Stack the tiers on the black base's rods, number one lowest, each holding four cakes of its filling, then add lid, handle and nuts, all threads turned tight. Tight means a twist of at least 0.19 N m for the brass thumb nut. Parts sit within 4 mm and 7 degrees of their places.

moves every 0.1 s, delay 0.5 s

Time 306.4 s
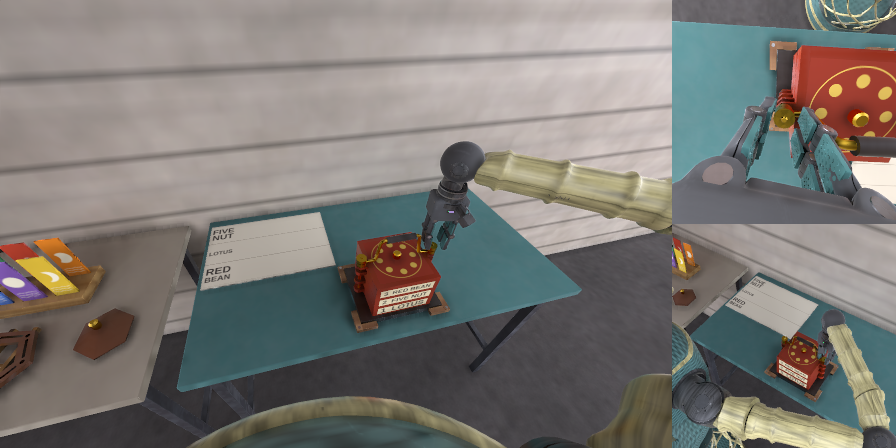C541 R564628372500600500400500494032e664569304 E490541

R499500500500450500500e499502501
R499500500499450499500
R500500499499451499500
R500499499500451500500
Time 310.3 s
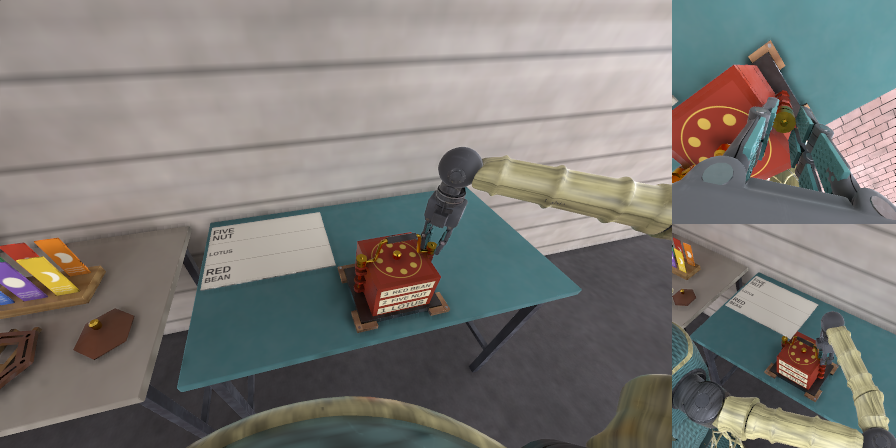C541 R564632372500600500575500434026e664571305 E490541

R500500500501551500500e501502499
R500500500501551500500
R499500500501552500500
R499499500501552500500
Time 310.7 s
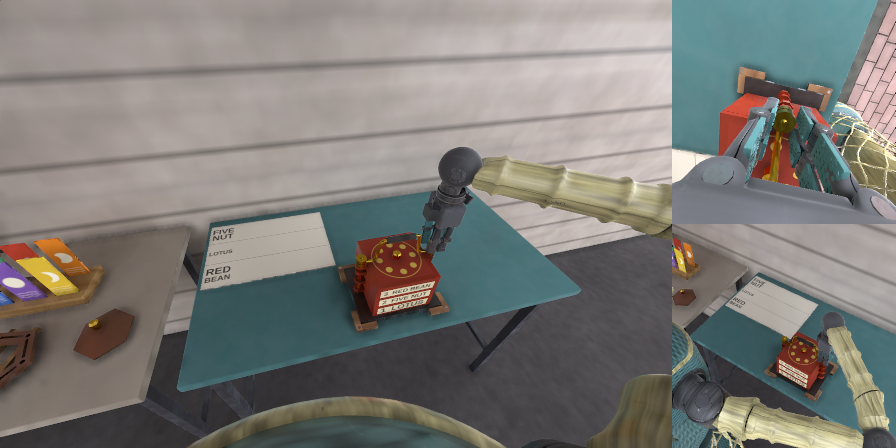C541 R564632373500600500507500400025e664571305 E490541

R499499500500549500500
R499499500500531500500
hold
R499499500500503500500
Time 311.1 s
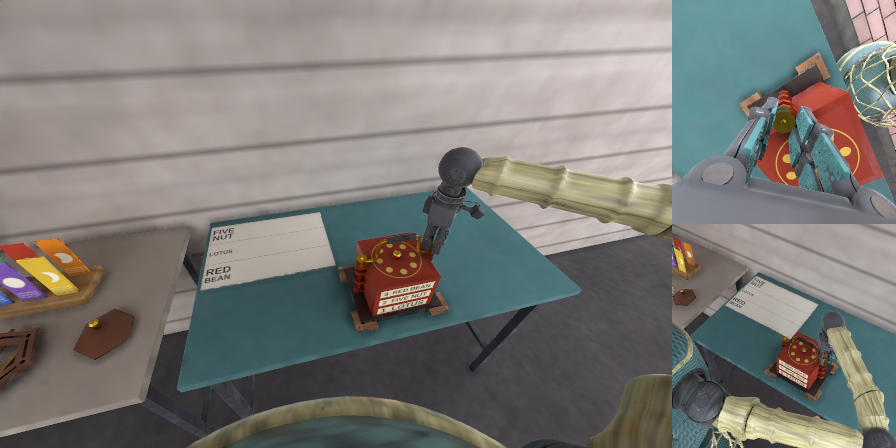C541 R564632372500600500435500424026e664572305 E490541

hold
R499499500500502500510
R499499500500502500506
hold
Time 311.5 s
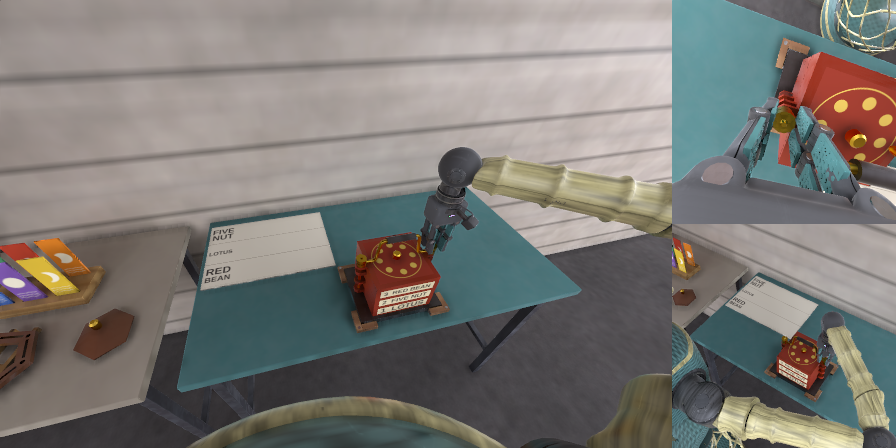C541 R564632372500600500403500478026e664570305 E490541

R500500499
hold
hold
hold
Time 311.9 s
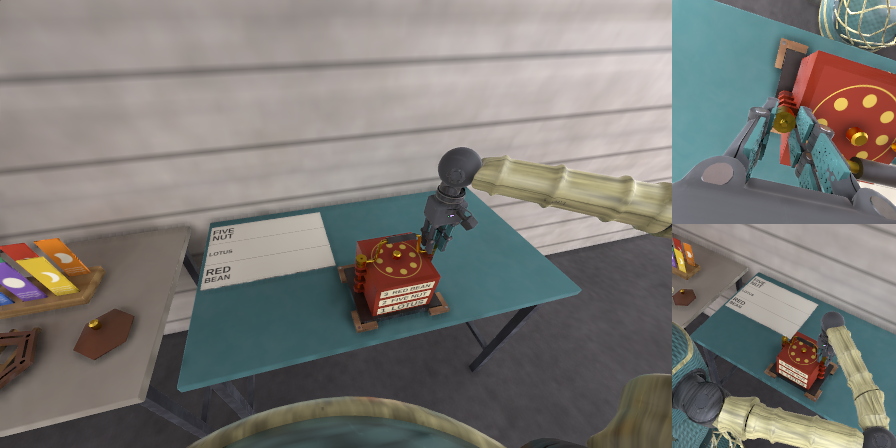C541 R564632372500600500402500479030e664570305 E490541

hold
R499492500500492500500e500501500
R499485500500482500500e500500500
R499489500500470500500e500500500
